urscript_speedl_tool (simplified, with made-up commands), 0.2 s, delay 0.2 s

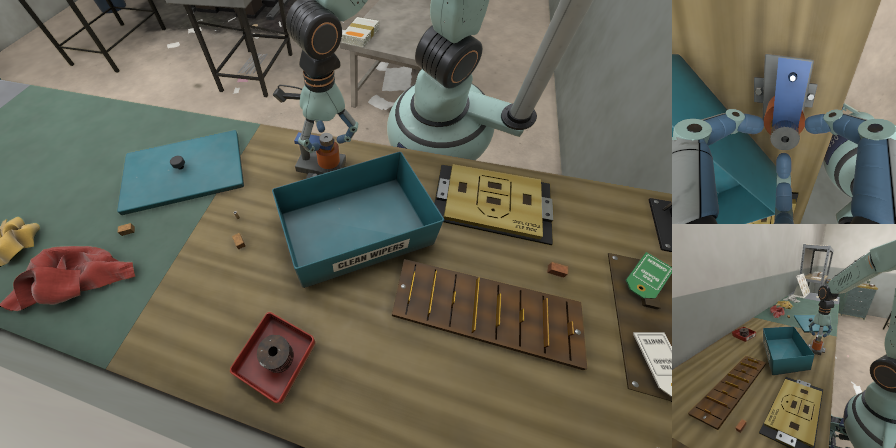R -56 524 572, -1 100 2, 66 -1 76, 50, tips 0 -33 134, 29 17 134, -29 17 134. Base. Camera 619, -5 84 54, 100 6 0

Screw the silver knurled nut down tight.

speedl(in_tool([-0.004, 0.019, -0.135, 0.49, 0.10, 0.02]), a=5)
rq_move(165)
set_thumb([0.000, 0.000, 0.000])
set_index([0.000, 0.000, 0.000])
set_middle([0.000, 0.000, 0.000])
set_base([0.000, 0.000, 0.00])
